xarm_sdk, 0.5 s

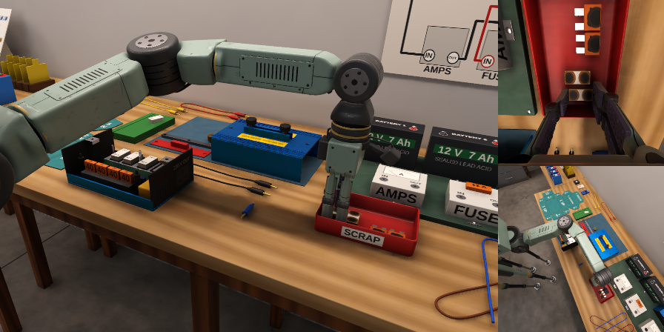R 608 -438 827, 0 0 -100, -100 -3 0, 39. Base. Camera 9 -541 1209, 80 39 -45, 45 -89 3
arm.set_servo_cartesian([608.1, -438.2, 826.7, 179.8, 0.0, -88.2])
arm.set_gripper_position(275)
base.move(0.0, 0.0, 0.0)

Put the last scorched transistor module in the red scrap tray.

arm.set_servo_cartesian([608.4, -437.9, 827.0, 179.9, 0.0, -88.2])
arm.set_gripper_position(381)
base.move(-0.1, 0.1, 0.0)
